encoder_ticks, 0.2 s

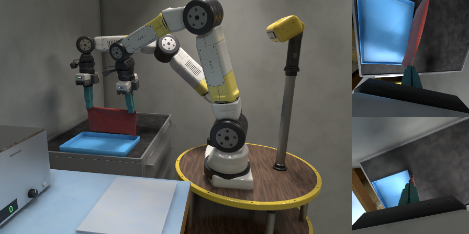R joints 0 42 29 59 -28 87 -146, 692 -39 151, -1 0 -100, -13 -99 0, 2. L joints -9 10 9 108 7 61 8, 490 -9 150, -3 -29 -96, -12 -95 29, 2. Camera 134 1122 435, 14 -96 -26, -99 -15 2
2042,2530,2379,2725,1734,3036,384,2,1942,2166,2152,3276,2129,2741,2136,2

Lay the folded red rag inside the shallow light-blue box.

2002,2563,2387,2680,1718,3051,357,0,1954,2154,2137,3289,2131,2728,2163,0
